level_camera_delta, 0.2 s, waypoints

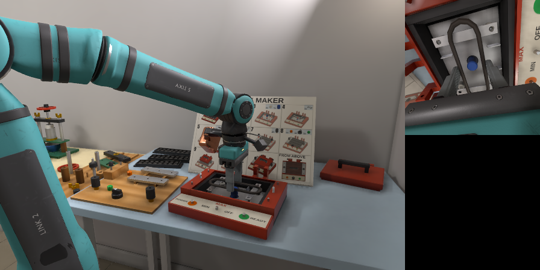R 87 320 691, 0 100 0, -48 0 -88, 51. Camera 368, -1 24 97, 100 2 0

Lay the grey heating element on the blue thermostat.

R500508500500500500476
